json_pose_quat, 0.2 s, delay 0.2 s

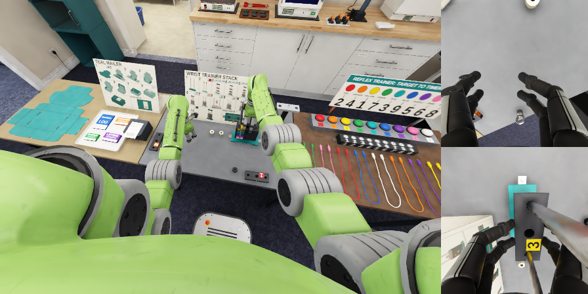R 669 -37 127, -2 0 -100, -100 -1 2, 43, tips 18 -4 146, 18 55 147, -18 55 147, -18 -4 146. L 532 286 89, 1 0 -100, -55 -83 -1, 63, tips 18 13 147, 18 -66 147, -18 -66 147, -18 13 147. Base. Camera 102 14 795, 49 10 -87, 19 -98 0
{"right": {"position": [0.669, -0.037, 0.127], "rotation": [0.006, 0.710, -0.704, -0.008], "gripper": 0.043, "thumb": [0.018, -0.004, 0.146], "index": [0.018, 0.055, 0.147], "middle": [-0.018, 0.055, 0.147], "ring": [-0.018, -0.004, 0.146]}, "left": {"position": [0.532, 0.286, 0.089], "rotation": [0.002, -0.957, 0.289, -0.004], "gripper": 0.063, "thumb": [0.018, 0.013, 0.147], "index": [0.018, -0.066, 0.147], "middle": [-0.018, -0.066, 0.147], "ring": [-0.018, 0.013, 0.147]}, "base": [0.000, 0.000, 0.000]}

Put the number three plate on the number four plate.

{"right": {"position": [0.668, -0.036, 0.129], "rotation": [0.007, 0.710, -0.705, -0.009], "gripper": 0.061, "thumb": [0.018, -0.017, 0.146], "index": [0.018, 0.063, 0.147], "middle": [-0.018, 0.063, 0.147], "ring": [-0.018, -0.014, 0.148]}, "left": {"position": [0.531, 0.286, 0.089], "thumb": [0.018, 0.014, 0.147]}}
